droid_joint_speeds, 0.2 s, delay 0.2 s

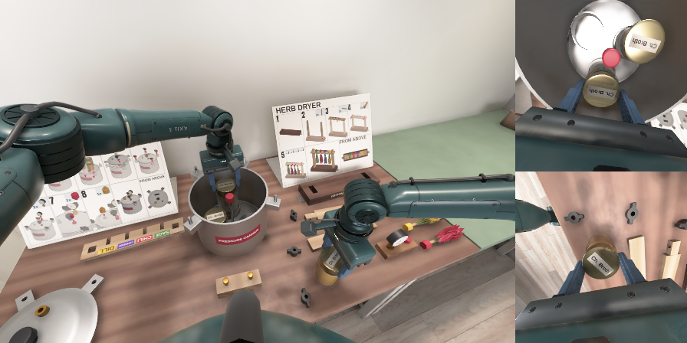R joints 85 55 -108 126 74 -74 -28, 341 -199 93, 1 0 -100, 98 22 1, 60. L joints 93 10 -112 60 -76 73 62, 568 67 132, 0 0 -100, -25 97 0, 61. Torso joints 486. Base. Camera 114 -4 573, 75 -4 -65, -6 -100 0

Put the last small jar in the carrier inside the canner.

[0.00, 0.00, 0.00, 0.00, 0.00, 0.00, 0.00, 0.54, -0.07, -0.03, -0.02, -0.05, -0.03, -0.06, -0.01, 0.54, 0.000, 0.000, 0.000, 0.00]
